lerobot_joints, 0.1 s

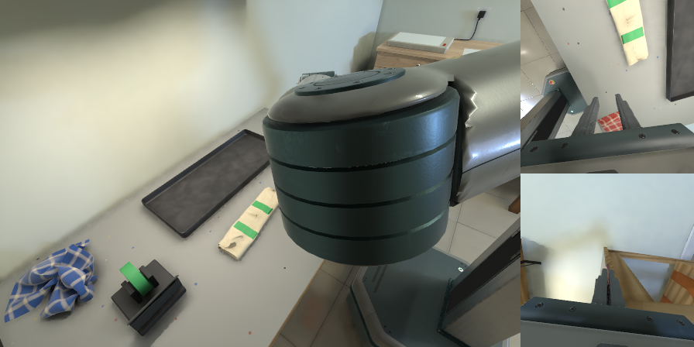R joints -14 33 -50 109 -89 -50 17, 449 -174 783, 99 8 -7, -7 0 -100, 3. L joints 89 64 -110 128 83 -60 -37, 449 268 922, 0 -26 -97, 98 -17 5, 40. Torso joints 774. Base. Camera 252 743 1378, 48 -56 -67, -79 -62 -5
{"right_j1.pos": -13.9, "right_j2.pos": 32.5, "right_j3.pos": -49.7, "right_j4.pos": 108.8, "right_j5.pos": -88.6, "right_j6.pos": -49.9, "right_j7.pos": 16.7, "right_grip.pos": 2, "left_j1.pos": 89.1, "left_j2.pos": 64.4, "left_j3.pos": -110.2, "left_j4.pos": 127.7, "left_j5.pos": 83.2, "left_j6.pos": -60.2, "left_j7.pos": -37.3, "left_grip.pos": 31, "t1.pos": 773.9, "forward.pos": 0.0, "left.pos": 0.0, "turn_left.pos": 0.0}

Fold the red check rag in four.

{"right_j1.pos": -13.9, "right_j2.pos": 32.4, "right_j3.pos": -49.6, "right_j4.pos": 109.0, "right_j5.pos": -88.3, "right_j6.pos": -49.9, "right_j7.pos": 15.7, "right_grip.pos": 0, "left_j1.pos": 89.1, "left_j2.pos": 64.4, "left_j3.pos": -110.2, "left_j4.pos": 127.7, "left_j5.pos": 83.2, "left_j6.pos": -60.2, "left_j7.pos": -37.3, "left_grip.pos": 31, "t1.pos": 773.9, "forward.pos": 0.0, "left.pos": -0.1, "turn_left.pos": 0.0}
